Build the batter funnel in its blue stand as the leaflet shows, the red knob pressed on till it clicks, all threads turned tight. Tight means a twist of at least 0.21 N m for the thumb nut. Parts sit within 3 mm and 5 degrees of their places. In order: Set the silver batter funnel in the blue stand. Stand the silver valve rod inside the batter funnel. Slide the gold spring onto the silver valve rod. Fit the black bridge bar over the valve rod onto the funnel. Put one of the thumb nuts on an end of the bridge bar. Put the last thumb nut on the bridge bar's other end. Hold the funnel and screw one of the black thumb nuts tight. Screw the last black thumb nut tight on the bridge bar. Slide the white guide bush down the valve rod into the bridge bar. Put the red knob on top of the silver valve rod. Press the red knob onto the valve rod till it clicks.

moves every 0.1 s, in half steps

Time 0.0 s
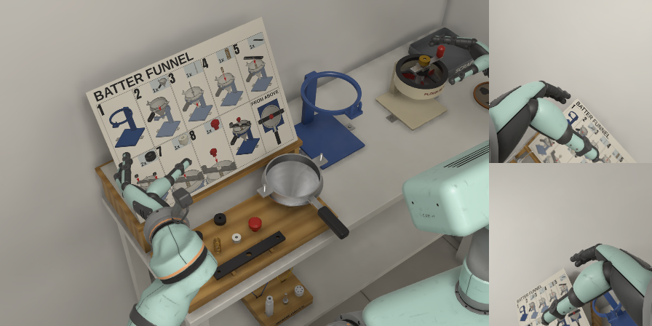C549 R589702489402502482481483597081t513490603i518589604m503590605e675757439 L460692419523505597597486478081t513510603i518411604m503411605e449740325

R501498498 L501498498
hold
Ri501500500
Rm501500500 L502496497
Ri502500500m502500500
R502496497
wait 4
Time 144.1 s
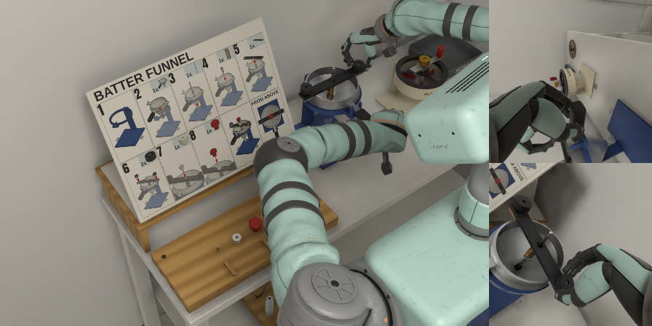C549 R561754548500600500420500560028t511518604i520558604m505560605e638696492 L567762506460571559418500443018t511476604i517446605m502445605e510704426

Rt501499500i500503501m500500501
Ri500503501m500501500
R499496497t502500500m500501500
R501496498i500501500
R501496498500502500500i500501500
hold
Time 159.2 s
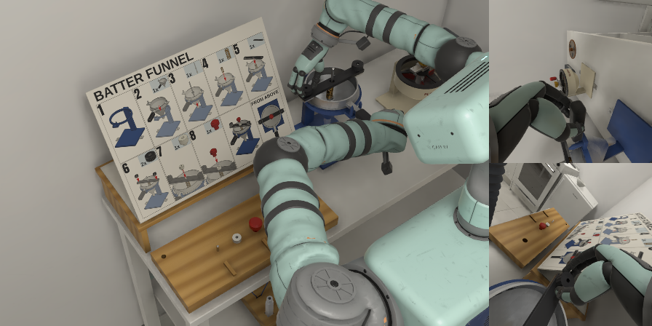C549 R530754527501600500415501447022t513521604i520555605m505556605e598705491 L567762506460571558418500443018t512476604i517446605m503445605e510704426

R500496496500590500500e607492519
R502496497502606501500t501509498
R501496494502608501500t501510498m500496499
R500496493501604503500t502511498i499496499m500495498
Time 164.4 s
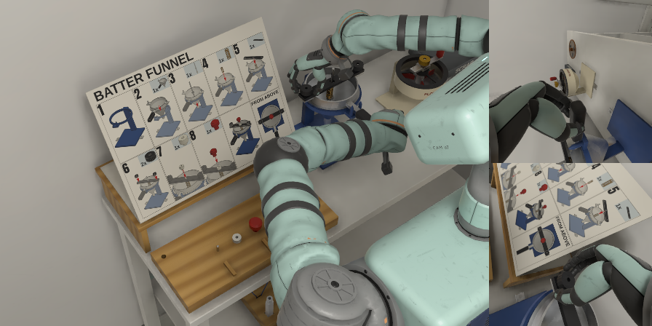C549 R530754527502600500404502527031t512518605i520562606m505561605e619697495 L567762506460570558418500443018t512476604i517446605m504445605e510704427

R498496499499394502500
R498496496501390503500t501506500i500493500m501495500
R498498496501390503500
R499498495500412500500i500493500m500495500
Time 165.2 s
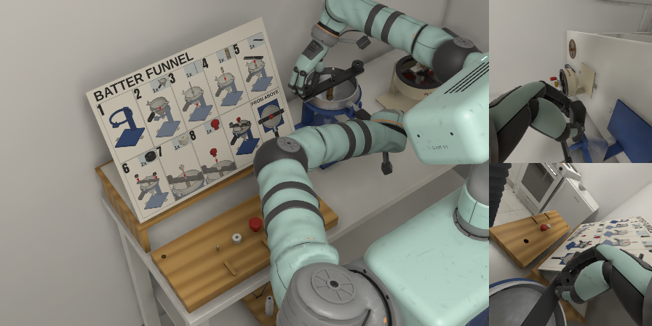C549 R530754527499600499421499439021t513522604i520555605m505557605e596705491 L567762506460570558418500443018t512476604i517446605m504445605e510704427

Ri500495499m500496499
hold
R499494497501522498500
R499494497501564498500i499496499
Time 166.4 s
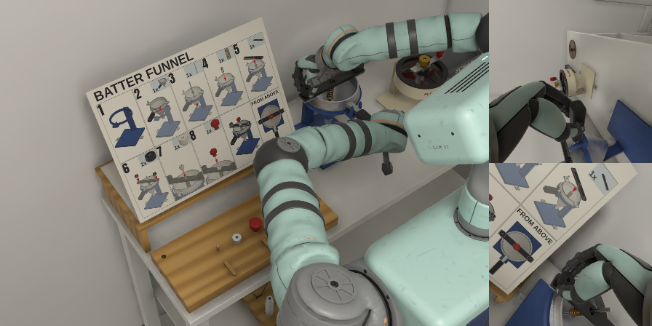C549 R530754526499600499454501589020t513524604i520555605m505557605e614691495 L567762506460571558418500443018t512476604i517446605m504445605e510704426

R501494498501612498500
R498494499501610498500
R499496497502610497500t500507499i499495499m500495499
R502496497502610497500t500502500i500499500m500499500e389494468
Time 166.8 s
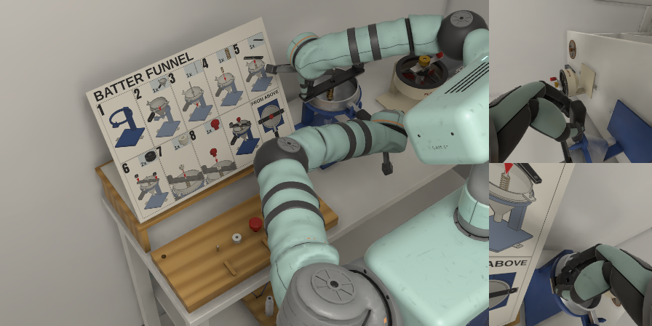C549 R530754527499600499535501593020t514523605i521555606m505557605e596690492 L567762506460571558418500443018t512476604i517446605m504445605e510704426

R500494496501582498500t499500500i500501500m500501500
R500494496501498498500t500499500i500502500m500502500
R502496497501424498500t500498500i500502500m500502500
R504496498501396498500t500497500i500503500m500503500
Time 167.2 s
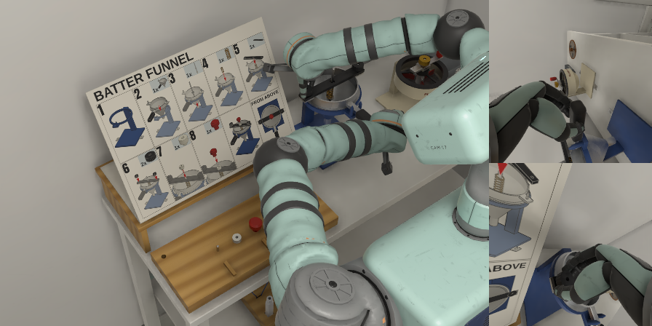C549 R530754527499600500521500598025t514521605i521558606m505559605e594689491 L567762506460571558418500443018t512476604i517446605m504445605e510704427

R502496497501392498500t500496499i500503499m500503500
R499496497500390500500i499503499m500501500
R498496496500390500500t500499500e577510508
R499496497500390500500t499499500
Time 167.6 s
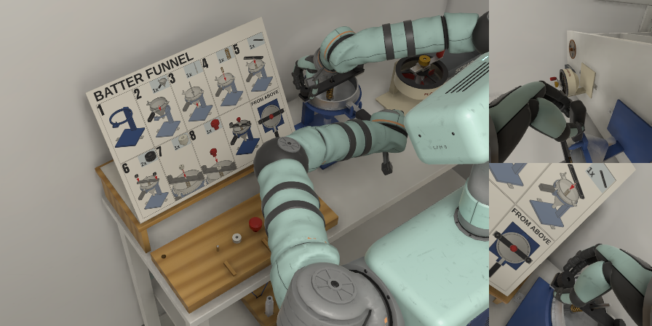C549 R530754526501600499442501581030t514518604i520561605m505561605e613691495 L567762506460571558418500443018t512476604i517446605m504445605e510704426

R501496498500392500500
R500496500501396503500
R499494502501398503500
R499494502500398500500
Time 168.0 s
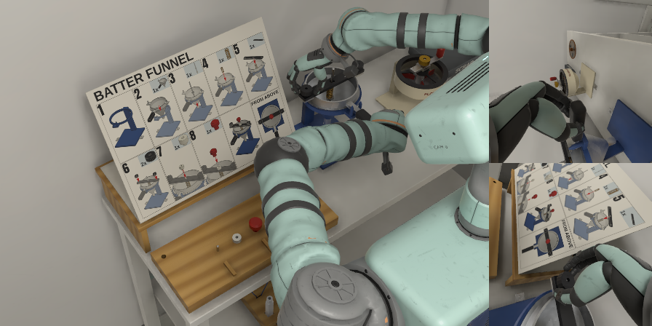C549 R530754527501600500401501515031t513518604i520561605m505561605e619697495 L567762506460570558418500443018t512476604i517446605m504445605e510704426

R498496499499394502500t499502500i500498500m500497500
R498498496499390502500t499504500i500495500m500495500
R498498496501406503500m500495500
R499496495500482500500t500504500i500495500m500495500e476512493
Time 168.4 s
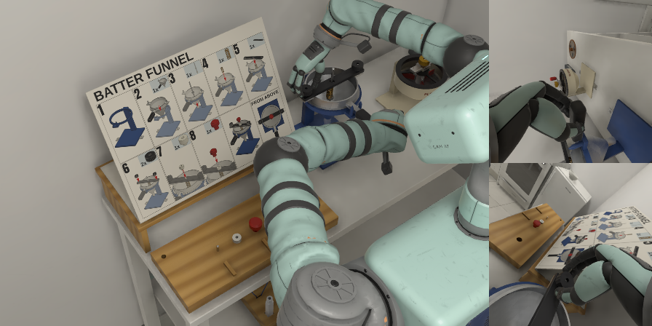C549 R529754527499600499414499449024t513520604i520557605m505556606e602705492 L567762506460571558418500443018t512476604i517445605m504445605e510704426

R499496495501566498500t500499500i500501500m500499499
R503494495502602497500t501505499i500499500m500498499
R503494495503608499500t501510498i499497499m500496498
R500496496502606501500t501512498i499495499m500494498
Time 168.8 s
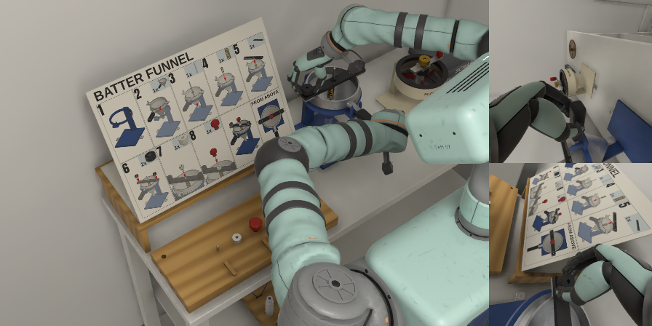C549 R530754527502600500402502521021t513523604i520555605m506557605e618701494 L567762506460570559418500443018t512476604i517446605m504445605e510704426

R497496494501602503500t501510498m499493498
R496496495501604503500t501510498i500495499m499490497
R499496497501606503500t501509498
R499496497502610501500
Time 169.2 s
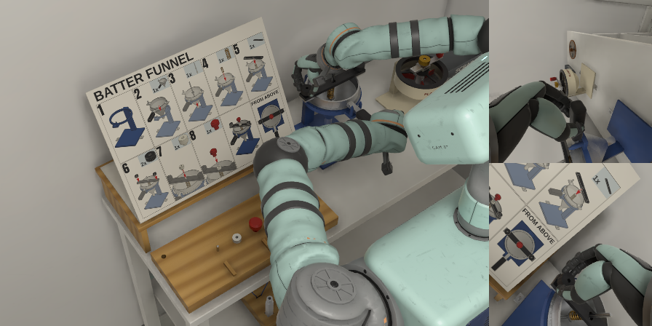C549 R530754527500600499446501584019t513524604i520555605m505558606e616694495 L567762506460571559418500443018t512476604i517446605m504445605e510704426

R499496497501610498500i499496499
R499496497501610498500
R500496496503610499500t500507498m500491497
R500496496503610499500t500503499i500498500m500497499
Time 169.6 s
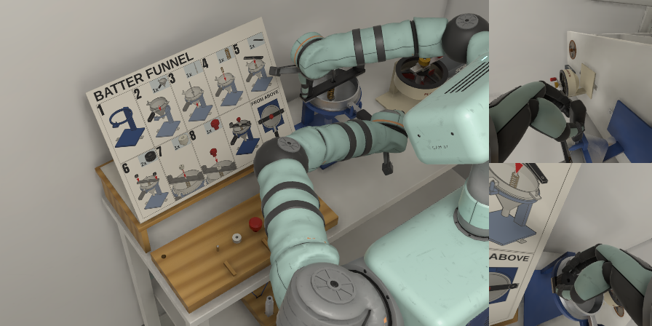C549 R530754527499600499527501596020t514524604i520555605m505557606e598692492 L568762506460571558418500443018t512476604i517446605m504445605e510704427

R500494496502604497500t499500500i501500500m500501500
R500494496502536497500t499499500i500501500m500502500
R502496497503448499500t499499500i500502500m500502500
R504496498502402501500t499498500i499502500m500502500e588502528
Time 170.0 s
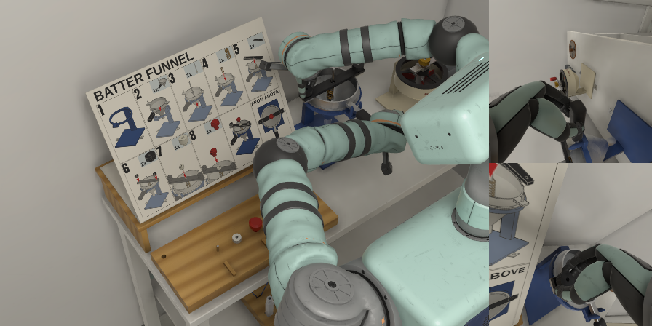C549 R530754527500600499529501596024t514522604i521557605m506560606e593692491 L567762506460571559418500443018t512476604i517445605m504445605e510704427

R502494497502392501500t499496500i500503500m500503500
R499494497500390500500
R498496496500390500500i500502499
R499496497502390501500
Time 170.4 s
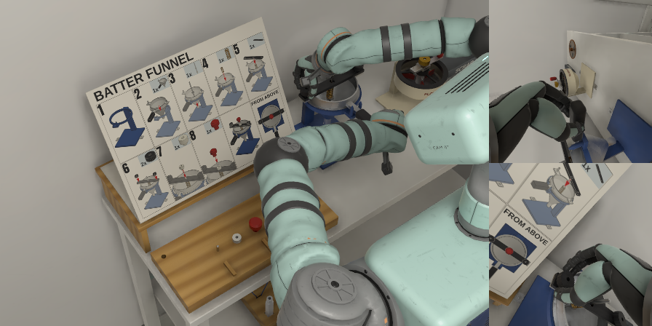C549 R530754526501600499449501586030t513519604i521560605m506562606e612694495 L567762506460571559418500443018t512476604i517445605m504445605e510704426

R501496498502390501500i500501500
R501496498502392501500t500499500m500499499
R500496500501396503500
R499496502499394502500
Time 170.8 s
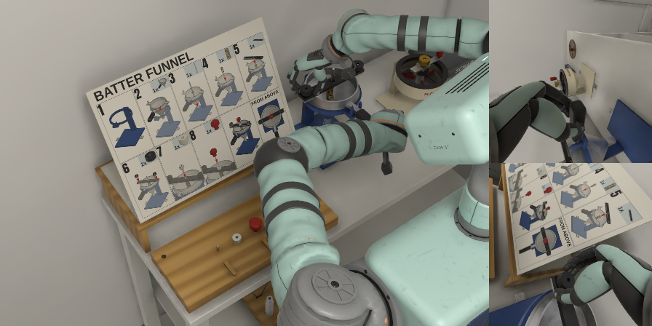C549 R530754527501600500402501522030t513518604i521561605m506561605e620699494 L567762506460570558418500443018t512476604i517445605m504445605e510704426

R497496501499392502500t500501500i499499500m500499500
R498496496501390503500t500504500i499495500m500496500 Lt502476490
R498496496502392501500
R499496495500422500500t500504500i500496500m500495500
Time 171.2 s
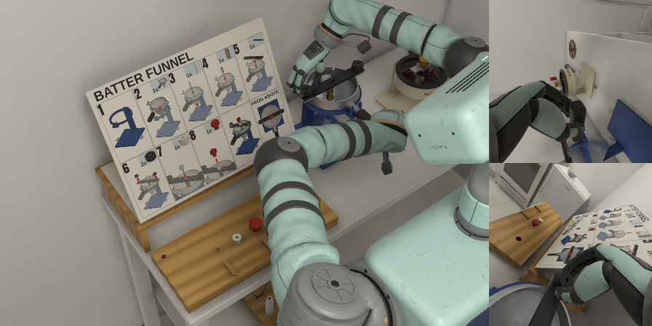C549 R530754527499600500416499445024t513521604i520557605m506558605e602706492 L567762506460571558418500443018t512476604i517445605m504445605e510704426

R498496492500468500500t500501500i500496500m500495500
Rt500503500i500499500m500499500
Rt500509498i500498499m500499499
Rm500499499
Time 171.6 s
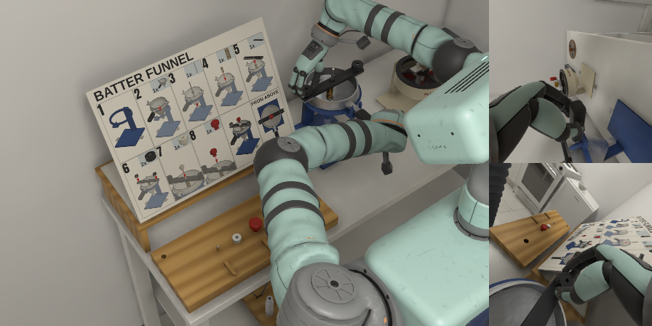C549 R530754527499600500420499439022t513521605i520556605m506557605e596705491 L567762506460570559418500443018t512476604i517445605m504445605e510704427

R500496496501534498500m500498499
R500494496501578498500t500508498i499495499m500495499e599496521
R500494496500602500500t500509498
R500496496502610501500t501510498i499495499
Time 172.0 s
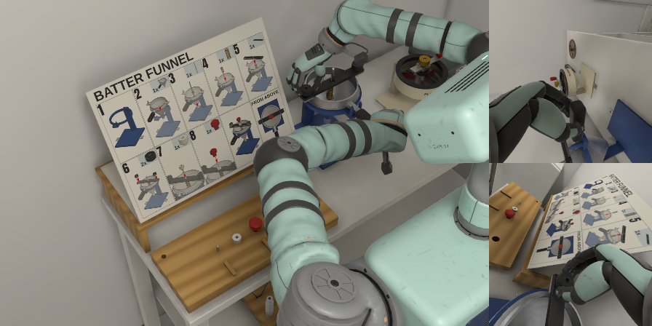C549 R530754527501600500400501495021t512522604i520555605m506556605e613703494 L567762506460570558418500443018t512476604i517445605m504445605e510704426

R500496493502606501500t502511497i499495499m499494498
R500496493499600502500t502512497
R499496495499600502500i499495499
R499496497500606500500
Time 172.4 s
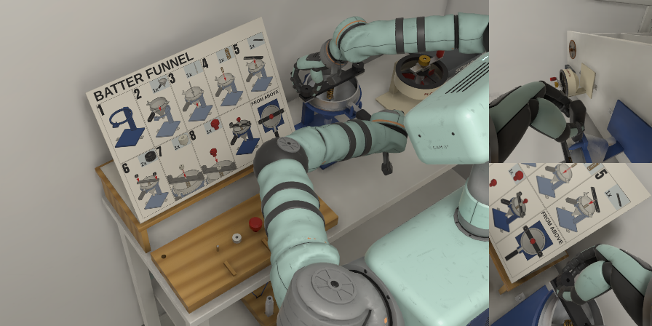C549 R530754526500600499426501567020t512523604i520556605m505557605e619694495 L567762506460571559418500443018t512476604i517445605m504445605e510704426

R498496499502610501500
R498494499503610499500e429486495
R501494498501610498500
R501496498502610497500
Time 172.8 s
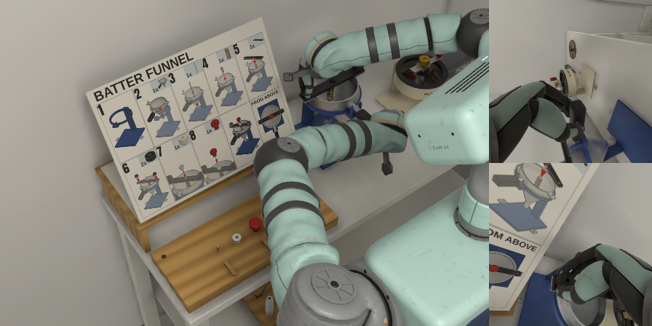C549 R530754527498600499500501600020t513523604i520556605m505557605e605690494 L567762506460571559418500443018t512476604i517445605m504445605e510704426

R499496497502610497500t501505499i500497499m500496499e391490473
R499496497499610497500t499500500i500499500m500500501
R500494496499560497500t499499500i500501500m500501500
R500494496502470497500t500499500i500502500m500502500
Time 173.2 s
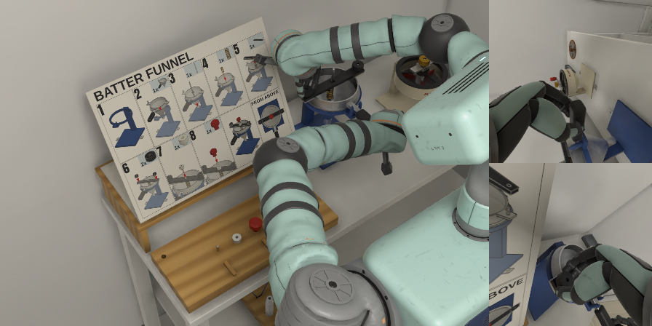C549 R529754527499600499551501586023t512522604i520557605m505558606e587689488 L567762506460571559418500443018t512476604i517445605m504445605e510704427

R504496498501412498500t500498500i499503500m500502499
R505494496500394500500t500497500i500503500m500503500
R500494496502390501500i500503500
R498496496502388501500
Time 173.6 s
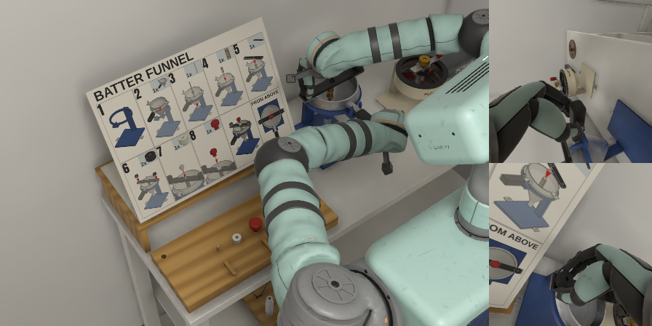C549 R530754526500600499474501597029t513519604i520561605m505561606e606691494 L567762506460570559418500443018t512476604i517445605m504445605e510704426

R498496499500388500500e570510506
R499496497500390500500t500499500
R501494498502392501500t500499500
R500496500502396501500
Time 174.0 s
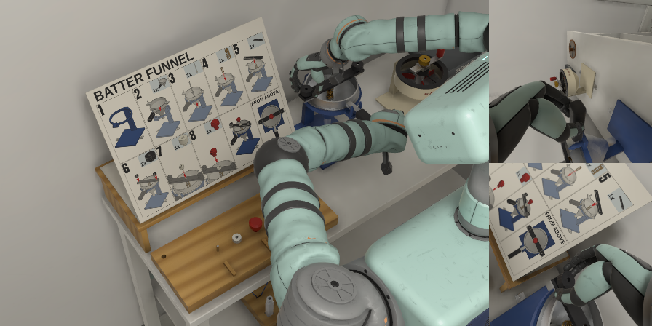C549 R530754526501600500411501546030t512518604i520561605m505561606e619693495 L567762506460570559418500443018t512476604i517445605m504445605e510704426

R499496502502398501500
R497496501500396500500
R498496499499392502500t500504500i500495500m500495500
R499496495499390502500m500494500
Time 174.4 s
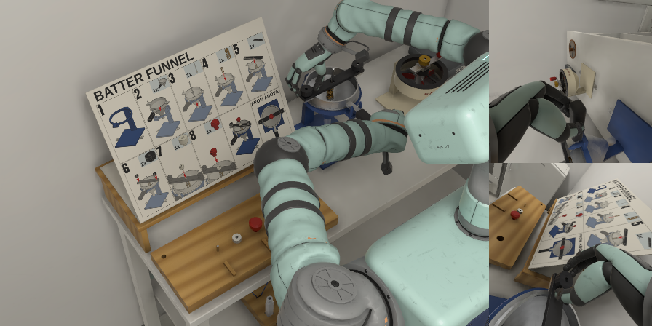C549 R530754527501600500405501468027t513520604i520559605m505559606e611703494 L567762506460571558418500443018t512476604i517445605m504445605e510704426

R500496493499424502500t500504500i500495500
R499496495500510500500t500504500i500496500m500496500e507512500
R500496496501580498500i500498500m500498499
R505494496503606499500t501508498i499497499m500497498
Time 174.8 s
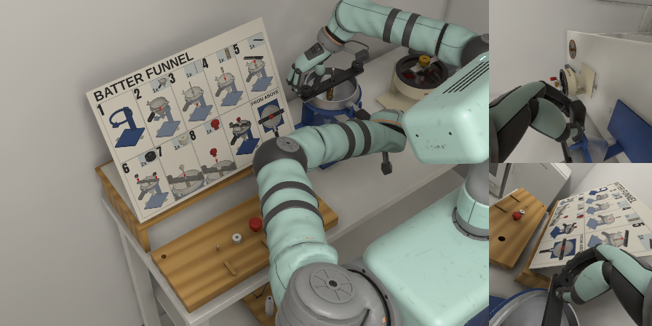C549 R530754527501600500401501486022t511521605i520556606m505556606e611705494 L567762506460571559418500443018t512476604i517445605m504445605e510704427

R503494495503610499500t503512497i499495498m500494497
R497496494502606501500i499494498
R495496493499604502500t503511497i499492498m500492497
R497496494499606502500
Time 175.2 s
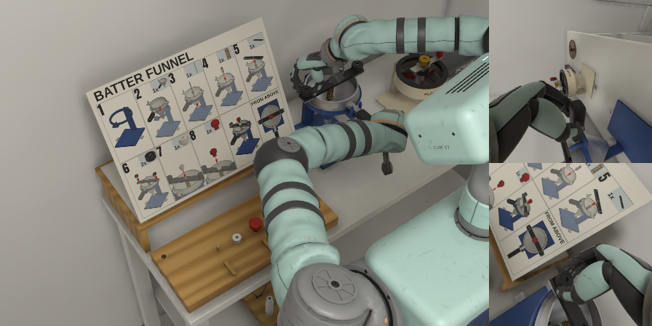C549 R530754527501600499422502562020t512523604i520556605m505556605e619696495 L567762506460571559418500443018t512476604i517445605m504445605e510704426

R498494496502610501500
R498494496502610501500m500493498
R498494496503610499500t501507499i499495499m500496499
R499494497503610499500t500502500i500499500m500499500
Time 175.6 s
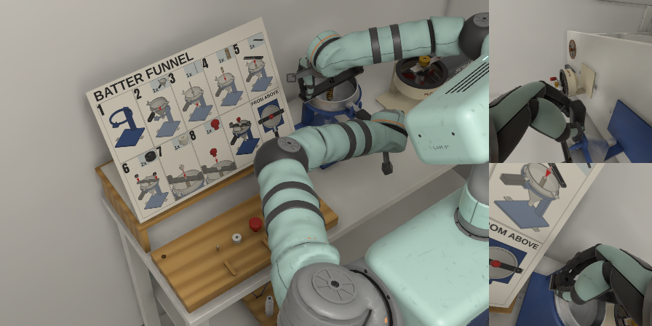C549 R530754527499600498494501600020t512522604i520556605m505555605e607693494 L567762506460571558418500443018t512476604i517445605m504445605e510704427

R499494497504582498500t499500500i500501500m500501500
R498494496504500498500t500499500i500502500m500502500
R499494497503424499500t500498500i500502500m500502500
R502494497500396500500t501497500i500503500m500502500e579508511
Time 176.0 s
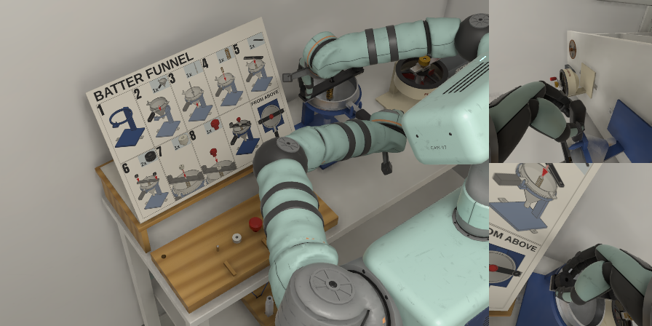C549 R530754527500600499480501598025t512521604i521559606m505558606e605693494 L567762506460570559418500443018t512476604i517445605m504445605e510704427

R502496497500392500500i500503500m500503500
R498496496502390501500
R498498496500390500500
R500496500499394502500t500499500
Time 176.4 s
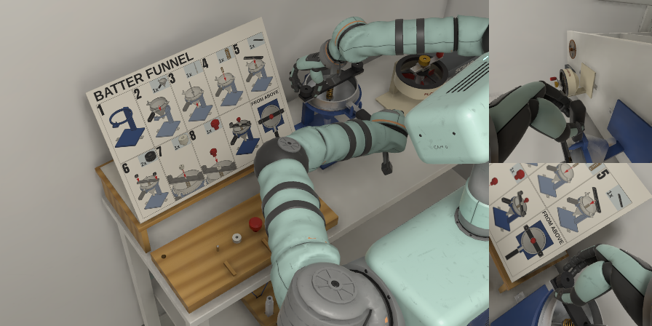C549 R530754526502600500414502550029t512519604i521561606m505561606e618695495 L567762506460571559418500443018t512476604i517445605m504444605e510704426

R500494500499396502500
R500496500499394502500
R498498496499392502500t501504500i499495500m500496500
R498496496501390503500t501505500i499494500m500494500
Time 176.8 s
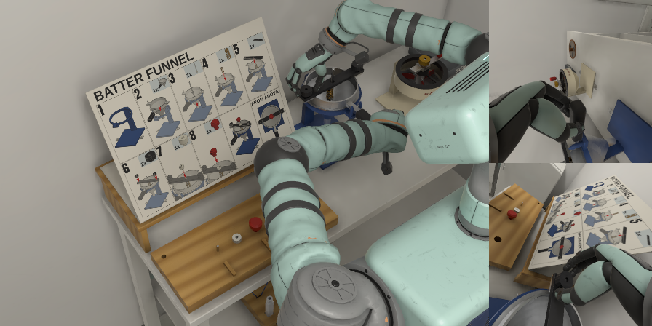C549 R530754527501600500404501472027t512520604i520559606m505559606e612704494 L567762506460570558418500443018t512476604i517445605m504445605e510704426

R498496496501410503500i500494500
R499496495502492501500t501500500i500498499m500499499
R501496494502572497500t499505499i500497499m500499499
R503496495501604498500t500510497i499496498m500497498e592470512
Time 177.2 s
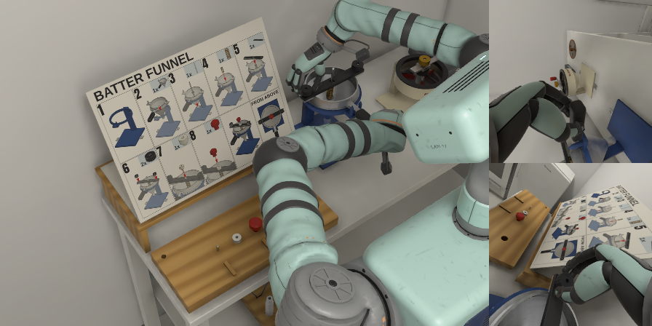C549 R530754527501600500402501482022t513522604i520556605m505557605e610705493 L567762506460570559418500443018t512476604i517445605m504445605e510704426

R502494497502608501500t501512497i499495499m500494498
R499496495500606500500
R495496493499600502500i499495499m500493498
R497496494500602500500
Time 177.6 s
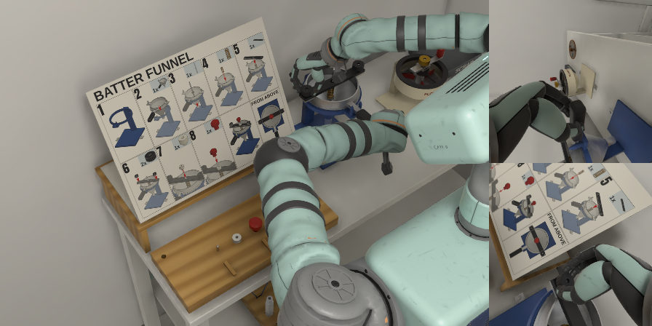C549 R530754527501600499418501558020t513523604i520555605m505557605e619694495 L567762506460571559418500443018t512476604i517445605m504444605e510704426

R500496496500606500500m500492498
R499494497502610501500
R499494497503610499500
R499496497502610497500
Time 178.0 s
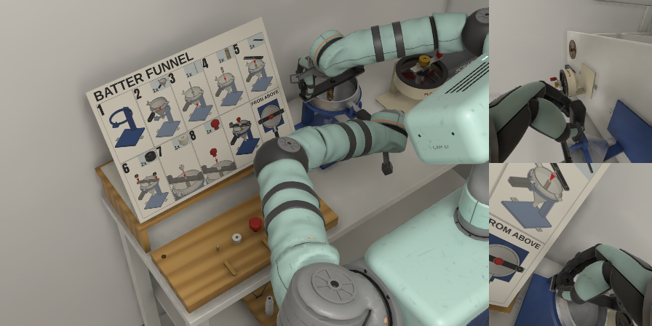C549 R530754527499600499488501599020t514523604i520555605m506557605e607690494 L567762506460571559418500443018t512476604i517445605m504444605e510704426

R500496496501610498500t501508498m500494498
R500496496501610498500t500503499i500498499m500498499
R500496496500598496500t499500500i500501500m500501500
R501494494500524496500t499499500i500502500m500502500e468496488
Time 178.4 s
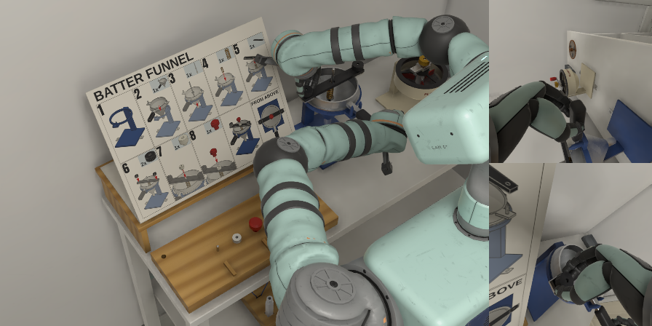C549 R529754527500600500556500583022t514522604i520556605m506558606e587690489 L567762506460571559418500443018t512476604i517445605m504444605e510704426

R501494494501440498500t499499500i500502500m500502500
R502496497500402500500t500498500i500502500m500502500 Lt502477491i500517494m499509496
R502496497500392500500t500496500i500503500m500503500
R499494497502390501500
